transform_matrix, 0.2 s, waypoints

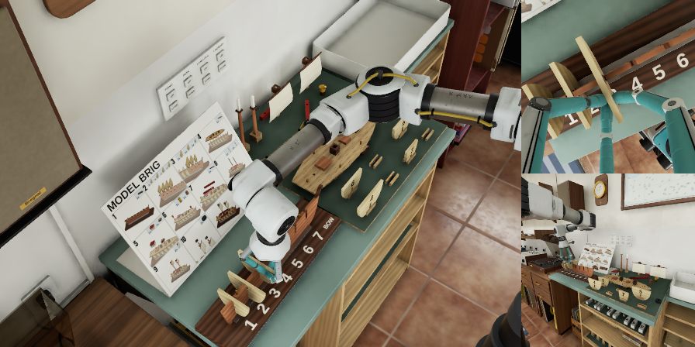R 572 37 943, 13 -12 -98, -95 -29 -9, 3, tips 0 -7 198, 10 6 200, -5 0 198. Base. Camera 291 669 2112, 26 -59 -76, -94 -34 -6
matrix: 0.270 -0.954 0.130 0.572 -0.951 -0.285 -0.117 0.037 0.149 -0.092 -0.985 0.943; gripper: 0.003; thumb: 0.000 -0.007 0.198; index: 0.010 0.006 0.200; middle: -0.005 0.000 0.198
base: 0.000 0.000 0.000

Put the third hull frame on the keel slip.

matrix: 0.271 -0.954 0.132 0.572 -0.951 -0.286 -0.116 0.037 0.148 -0.094 -0.984 0.927; gripper: 0.004; thumb: 0.000 0.004 0.194; index: -0.009 -0.006 0.191; middle: 0.011 -0.006 0.191
base: 0.000 0.001 0.000
